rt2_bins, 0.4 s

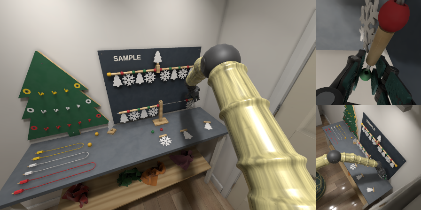R 1047 -433 170, 41 -44 -80, 91 23 34, 22. Base. Head -6 30. Camera 140 -10 653, 86 -9 -50, -10 -99 0

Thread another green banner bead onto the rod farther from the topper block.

0 126 135 128 128 128 128 211 128 128 128 128 128
